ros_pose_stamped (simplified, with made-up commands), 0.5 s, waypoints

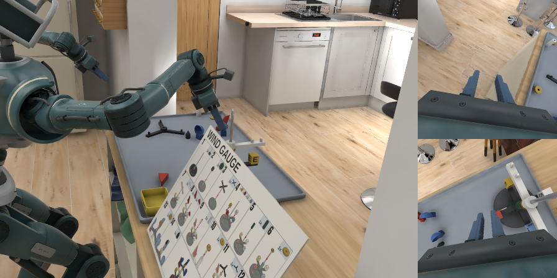R 483 -444 987, 38 -25 -89, -53 -85 1, 16. L 433 250 967, 68 0 -74, 0 -100 0, 36. Base. Camera -266 -1294 1450, 58 70 -41, 78 -62 4
right_pose: {position: {x: 0.4834, y: -0.4436, z: 0.9867}, orientation: {x: 0.935, y: -0.268, z: 0.223, w: 0.069}}
right_gripper: {position: 0.0161}
left_pose: {position: {x: 0.4334, y: 0.2502, z: 0.9673}, orientation: {x: 0.932, y: -0.002, z: 0.362, w: 0.001}}
left_gripper: {position: 0.0360}
base: {forward: 0.0000, left: 0.0000, turn_left: 0.000}

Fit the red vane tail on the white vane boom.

right_pose: {position: {x: 0.6217, y: -0.2928, z: 0.9655}, orientation: {x: 0.984, y: -0.059, z: 0.166, w: 0.012}}
left_pose: {position: {x: 0.4334, y: 0.2500, z: 0.9673}, orientation: {x: 0.932, y: -0.002, z: 0.362, w: 0.001}}
base: {forward: -0.0001, left: -0.0003, turn_left: 0.000}
